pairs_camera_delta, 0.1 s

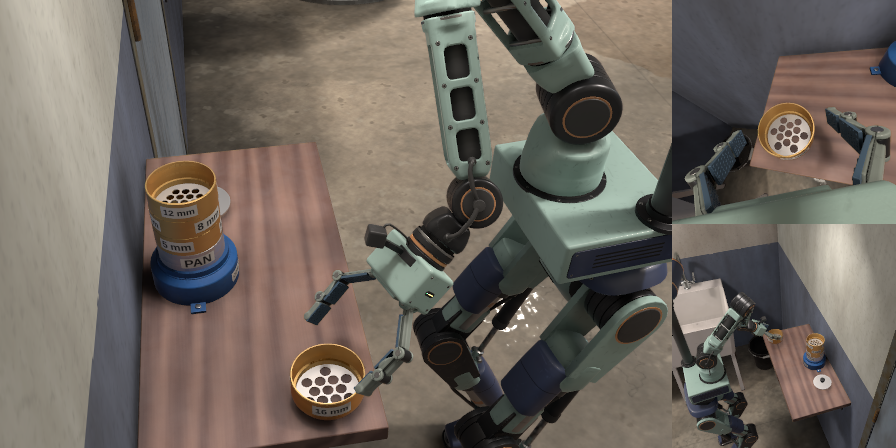R 0 177 1037, -64 75 18, -49 -58 65, 130. Camera 1748, 0 -75 -67

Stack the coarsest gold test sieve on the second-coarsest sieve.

position x=+1 y=+4 z=-1 rotation rx=-0.2 ry=-0.4 rz=-0.4
